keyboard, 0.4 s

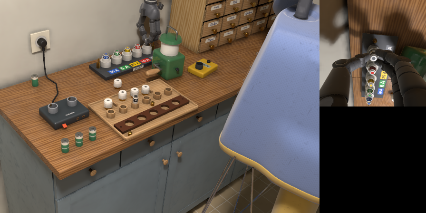R 22 863 1793, 0 100 -1, 69 0 -73, 11, tips 0 -18 176, 15 15 178, -15 16 178. Camera 1817, 5 57 82, 100 -9 0

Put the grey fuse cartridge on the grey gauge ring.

> f6 x11
